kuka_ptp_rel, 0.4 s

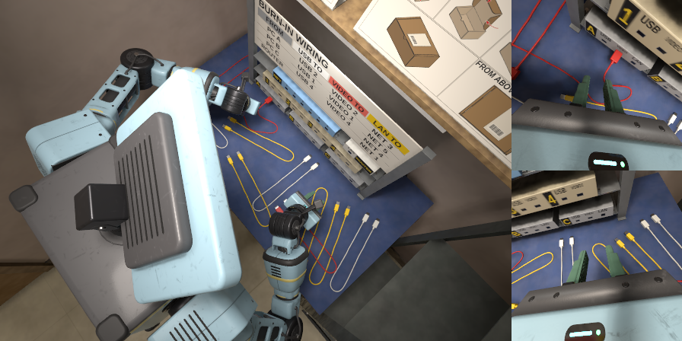R joints 24 33 -34 130 1 -83 45, 454 -203 144, 76 -1 -65, 1 -100 2, 33. L joints 76 40 -84 102 40 -81 88, 529 224 108, 46 17 -87, 37 -93 1, 26. Torso joints 502. Base. Camera 168 -220 1166, 19 21 -96, 76 -65 0

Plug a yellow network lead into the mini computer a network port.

R: PTP_REL {A1 0.06, A2 -0.01, A3 0.02, A4 0.10, A5 -0.01, A6 -0.09, A7 -0.02}
L: PTP_REL {A1 -1.81, A2 -4.99, A3 2.65, A4 -4.54, A5 1.89, A6 -14.08, A7 23.80}
